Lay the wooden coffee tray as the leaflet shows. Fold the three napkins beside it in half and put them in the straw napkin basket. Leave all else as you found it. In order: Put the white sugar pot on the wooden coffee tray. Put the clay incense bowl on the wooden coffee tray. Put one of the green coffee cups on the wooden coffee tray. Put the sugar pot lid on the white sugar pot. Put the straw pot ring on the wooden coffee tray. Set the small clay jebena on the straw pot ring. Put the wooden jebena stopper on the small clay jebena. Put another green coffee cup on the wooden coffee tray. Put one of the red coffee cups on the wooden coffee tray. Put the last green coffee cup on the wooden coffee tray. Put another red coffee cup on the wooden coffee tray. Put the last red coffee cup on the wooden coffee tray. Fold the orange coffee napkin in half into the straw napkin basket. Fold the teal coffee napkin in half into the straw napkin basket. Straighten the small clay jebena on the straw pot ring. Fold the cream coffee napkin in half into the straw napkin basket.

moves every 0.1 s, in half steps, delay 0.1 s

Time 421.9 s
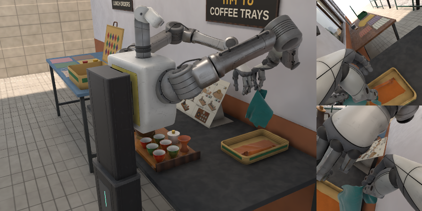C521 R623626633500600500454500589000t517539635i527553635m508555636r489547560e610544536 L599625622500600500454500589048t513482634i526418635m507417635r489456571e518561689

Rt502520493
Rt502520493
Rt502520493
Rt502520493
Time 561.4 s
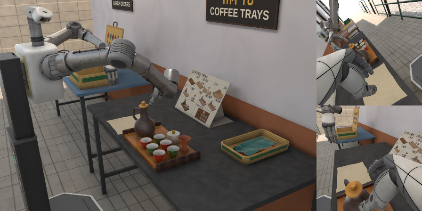C521 R486646654444582511519500598080t511503634i526600635m507599635r489543572e460564569 L418641727500600500457500590028t515471634i525427635m507427635r489427631e347565803

R490508501
R490508501
R490506501
R490506501
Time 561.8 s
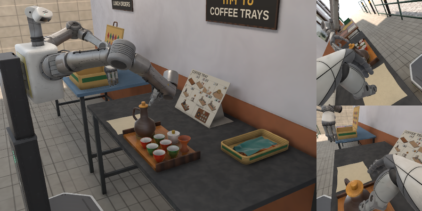C521 R485647654444582511519500598080t511503634i526600635m507599635r489543572e460564569 L418641727500600500457500590028t515471634i525427635m507427635r489427631e347565803

R492508501
R492508501
R491508503
R491508503
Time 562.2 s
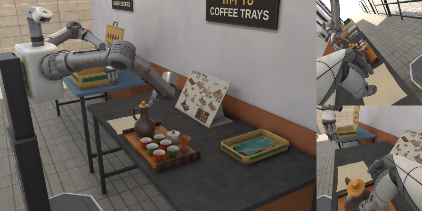C521 R484649654444582511519500598080t511503634i526600635m507599635r489543572e460565569 L418641727500600500457500590028t515471634i525427635m507427635r489427631e347565803

R490508501
R490506501
R490506501
R490508501
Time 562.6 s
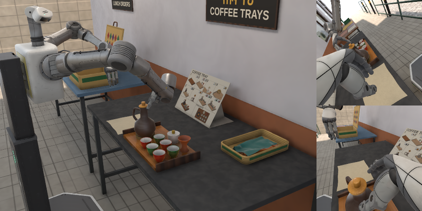C521 R482652655444582511519500598080t511503634i526600635m507599635r489543572e460566569 L418641727500600500457500590028t515471634i525427635m507427635r489427631e347565803

R490508501
R492508501
R492508503
R491508503
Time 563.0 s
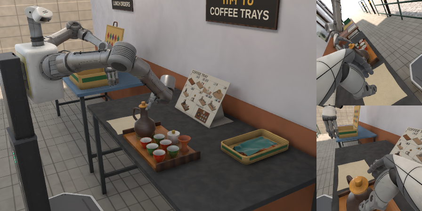C521 R481654655444582511519500598080t511503634i526600635m507599635r489543572e461567568 L418641727500600500457500590028t515471634i525427635m507427635r489427631e347565803

R490506501
R490506501
R490508501
R490508501
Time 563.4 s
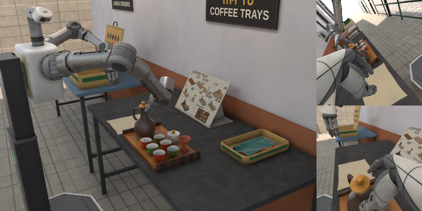C521 R480656655444582511519500598080t511503634i526600635m507599635r489543572e461567569 L418641727500600500457500590028t515471634i525427635m507427635r489427631e347565803

R492508501
R492506501
R490508501
R490508501
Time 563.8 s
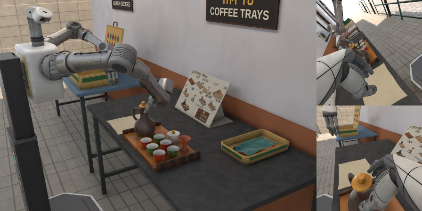C521 R478658655444582511519500598080t511503634i526600635m507599635r489543572e461568569 L418641727500600500457500590028t515471634i525427635m507427635r489427631e347565803

R490508501
R492508501
R492508503
R491506503
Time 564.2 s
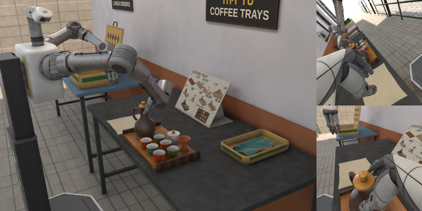C521 R477660656444582511519500598080t511503634i526600635m507599635r489543572e461569569 L418641727500600500457500590028t515471634i525427635m507427635r489427631e347565803

R490506501
R490508501
R492508501
R492508501
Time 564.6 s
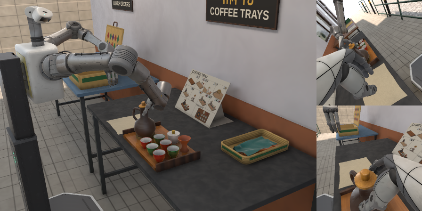C521 R475662656444582511519500598080t511503634i526600635m507599635r489543572e461570569 L418641727500600500457500590028t515471634i525427635m507427635r489427631e347565803

R492506501
hold
hold
hold
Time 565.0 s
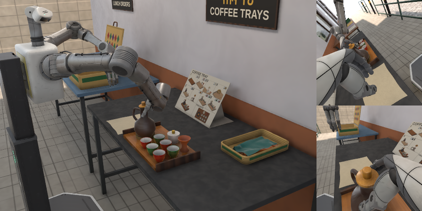C521 R474664656444582511519500598080t511503634i526600635m507599635r489543572e462571569 L418641727500600500457500590028t515471634i525427635m507427635r489427631e347565803

Rt500503500i500497500m500497500
Rt501505500i500495500m500495500
R496498501i500495500m500495500
Rt501504500i500495500m500495500
Rt501504500i500495500m500495500
Rt501504500i500495500m500495500
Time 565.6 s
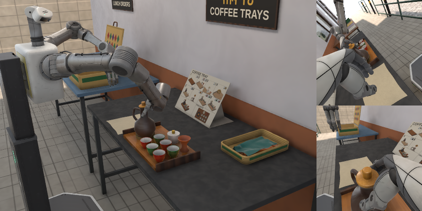C521 R474664656444582511519500598070t512508634i525594635m507594635r489543572e462571569 L418641727500600500457500590028t515471634i525427635m507427635r489427631e347565803

Rt501504500i500495500m500495500
Rt501505500i500495500m500495500
Ri500495500m500495500
Rt501504500i500495500m500495500
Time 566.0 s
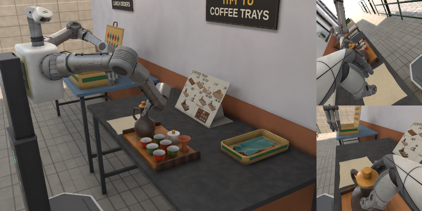C521 R474664656444582511519500598059t512513634i525588635m507588635r489543572e462571569 L418641727500600500457500590028t515471634i525427635m507427635r489427631e347565803

Rt501504500i500495500m500495500
Rt501504500i500495500m500495500
Rt501504500i500495500m500495500
Rt501504500i500495500m500495500
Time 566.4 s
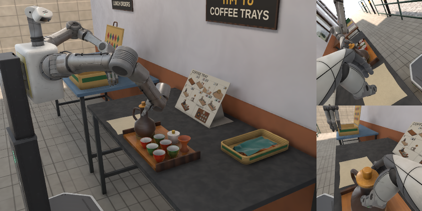C521 R474664656444582511519500598047t513518634i525581635m506581635r489543572e462571569 L418641727500600500457500590028t515471634i525427635m507427635r489427631e347565803

Rt501504500i500495500m500495500
Rt500499500i500495500m500495500
Ri500495500m500495500
Ri500495500m501500500
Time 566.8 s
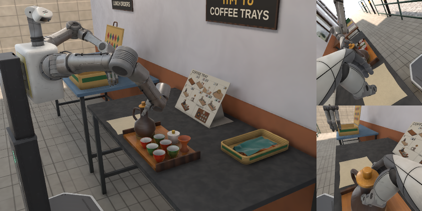C521 R474664656444582511519500598039t514520634i525575635m506576636r489543572e462571569 L418641727500600500457500590028t515471634i525427635m507427635r489427631e347565803

R498496501i500495500
Rt500504500i500499500m500497499r500500499
Rt501509499i499497498m499494498r500500497
Rt501509499
Rt500508499i499496499r500500497
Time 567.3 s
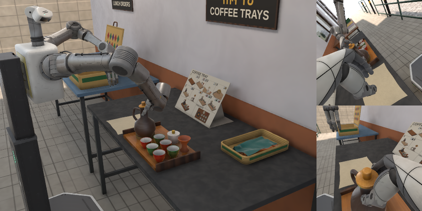C521 R474664656444582511519500598038t514520634i526573636m507574635r489544571e462571569 L418641727500600500457500590028t515471634i525427635m507427635r489427631e347565803

Rt500509499i500495499r500500497
Rt500509499r500500497
Rt500509499m500495499r500500497
Rt500509499r500500497
Rt500509499r500501497
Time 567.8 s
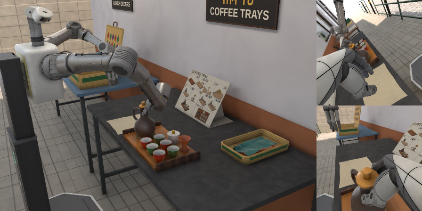C521 R475664656444582511519500598037t514521634i526572635m506574635r489544566e462571569 L418641727500600500457500590028t515471634i525427635m507427635r489427631e347565803

Rt500512498i499493499m500493498r500501497
R497498499500504500500t500514497i499493498m500492497r500501497
R497498499500510500500t500516497i499491498m500490497r500501498
R497498497500514500500t500516497
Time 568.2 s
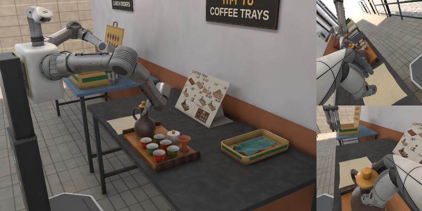C521 R475664656444582511520500598036t514521634i526572635m507574635r489545562e461571568 L418641727500600500457500590028t515471634i525427635m507427635r489427631e347565803

R497498497500518500500t500518497i499491498r500502499
R495498497500522500500t500518497m499489497
R495498497500524500500t500518497
R495496497500526500500t500518497
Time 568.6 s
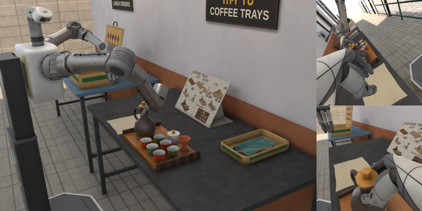C521 R475664656446582518532500595036t514521634i526572635m507574636r489547560e459571565 L418641727500600500457500590028t515471634i525427635m507427635r489427631e347565803

R495498497500524500500t500518496
R495498497500524500500t500519496m500490497
R497498499499522498500t500519496
R496498499499516498500t500518496
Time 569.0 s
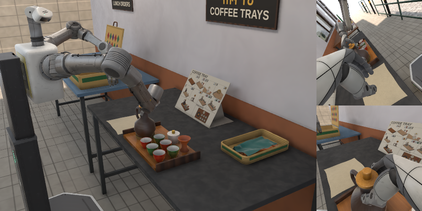C521 R475664656449582527548500588035t514521634i526571635m507573636r489547560e455571559 L418641727500600500457500590028t515471634i525427635m507427635r489427631e347565803

R496498499500512500500t500518496
R497498499502508499500t500518496m499490496
R498498501502506499500t500519496
Rt500518496
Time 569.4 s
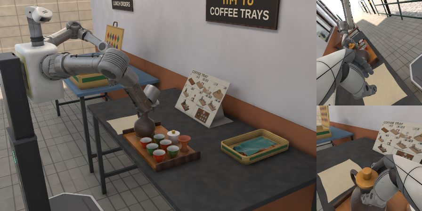C521 R475664656452582532556500583036t514521634i526571635m507573636r489547560e453571556 L418641727500600500457500590028t515471634i525427635m507427635r489427631e347565803

Rt500519497
Rt500519497
Rt500519497
Rt500511498i499495499m500494498
Rt500502500i500499500m500499500
Rt500499500i500501500m500501500
hold
Rt500500499i500501500m500501500
Rt500499500i500501500m500501500
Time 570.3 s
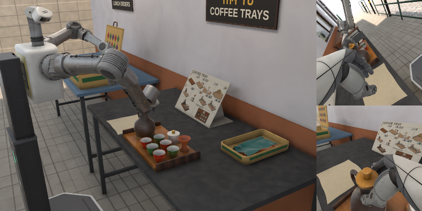C521 R475664656453582533557500582039t513519634i526573636m507575636r489547560e453571556 L418641727500600500457500590028t515471634i525427635m507427635r489427631e347565803

Rt499496500i500504500m500504500
Rt499493500i500510500m500510500r500498504
Rt499492500i500514500m500512500r500499505
Rt499492500i499514500m500512500r500499506
Rt499491500i499512500m500511500r500499506
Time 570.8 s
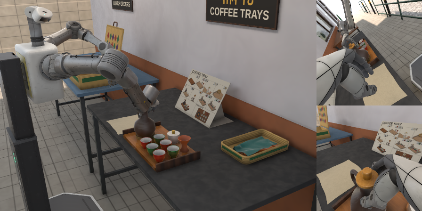C521 R475664656453582533557500582055t512512634i526582636m507584636r489545563e453572556 L418641727500600500457500590028t515471634i525427635m507427635r489427631e347565803

Rt499491500i500511500m500510500r500499505
Rt499495500r500498504
hold
Rt500501500
